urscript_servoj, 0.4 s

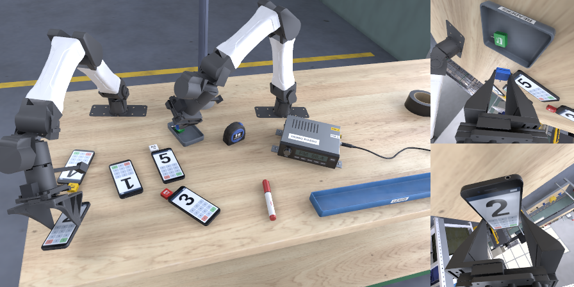R joints -10 37 75 32 72 8, 593 -340 68, 61 20 -77, 11 94 32, 67. L joints 55 16 103 34 63 5, 224 -74 72, -14 -59 -79, 81 40 -44, 25. Camera 1097 -57 765, -74 8 -66, 6 100 6
servoj([-0.1824, 0.6399, 1.3067, 0.5584, 1.2621, 0.1393]) # right
rq_move(27) # right
servoj([0.9607, 0.2824, 1.7971, 0.5873, 1.1008, 0.0813]) # left
rq_move(170) # left

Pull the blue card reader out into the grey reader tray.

servoj([-0.1335, 0.7457, 1.1337, 0.7208, 1.4610, -0.0135]) # right
rq_move(61) # right
servoj([1.1153, 0.1939, 1.8753, 0.6472, 1.3878, 0.0571]) # left
rq_move(204) # left
